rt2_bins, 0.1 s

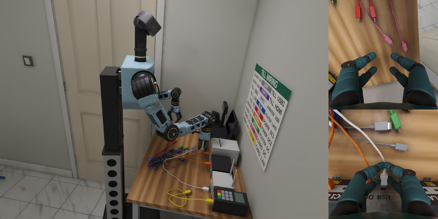R 454 -42 47, -3 0 -100, 22 97 0, 0, tips 19 -2 131, 19 8 132, -19 15 131, -19 -11 131. L 299 226 103, 0 0 -100, -84 54 0, 30, tips 18 23 131, 19 -23 131, -19 -23 131, -19 23 131. Base. Camera 71 -1097 798, 10 90 -41, 99 -9 6

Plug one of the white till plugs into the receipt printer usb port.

0 128 128 128 128 128 128 255 128 128 128 128 128 128 128 128 128 128 128 128 128 128 128 128 128 128 186 128 128 128 128 128 128 128 128 128 128 128 128 128 128 128
